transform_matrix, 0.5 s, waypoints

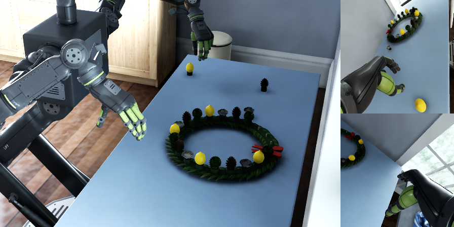R 380 -411 1076, 0 0 -100, 100 0 0, 96, tips 15 -12 123, 21 106 124, 4 106 125, -13 107 122, -28 104 102. L 344 485 907, 1 -2 -100, -67 74 -2, 42, tips 15 -18 124, 24 -75 125, 7 -75 125, -10 -40 66, -22 -39 59. Base. Camera 848 -1455 1775, -27 83 -50, 95 31 2
right matrix: -0.001 1.000 -0.002 0.380 1.000 0.001 0.000 -0.411 0.000 -0.002 -1.000 1.076; gripper: 0.096; thumb: 0.015 -0.012 0.123; index: 0.021 0.106 0.124; middle: 0.004 0.106 0.125; ring: -0.013 0.107 0.122; little: -0.028 0.104 0.102
left matrix: -0.745 -0.667 0.014 0.344 -0.667 0.745 -0.017 0.485 0.001 -0.023 -1.000 0.907; gripper: 0.042; thumb: 0.015 -0.018 0.124; index: 0.024 -0.075 0.125; middle: 0.007 -0.075 0.125; ring: -0.010 -0.040 0.066; little: -0.022 -0.039 0.059
base: 0.000 0.000 0.000

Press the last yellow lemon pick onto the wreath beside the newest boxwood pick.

right matrix: 0.000 1.000 -0.002 0.380 1.000 0.000 -0.001 -0.410 -0.001 -0.002 -1.000 1.077
left matrix: -0.691 -0.722 0.007 0.293 -0.722 0.691 -0.016 0.544 0.007 -0.016 -1.000 0.877; ring: -0.010 -0.041 0.066
